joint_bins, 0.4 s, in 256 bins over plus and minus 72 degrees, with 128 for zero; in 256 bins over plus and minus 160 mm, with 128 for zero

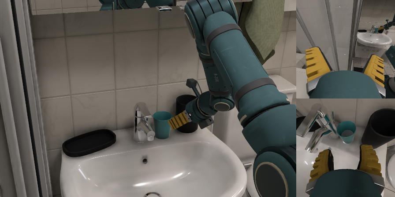R joints 81 35 -30 104 117 49 43, 16 -771 944, 35 -64 -68, -88 -48 -1, 61. L joints 11 28 -4 117 70 69 25, 502 103 1145, 15 -97 -18, -98 -12 -14, 87. Torso joints 176. Camera 444 229 1564, -27 -85 -45, -96 29 1

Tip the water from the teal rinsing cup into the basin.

128 130 129 126 129 128 128 176 128 128 128 128 128 128 128 254 128
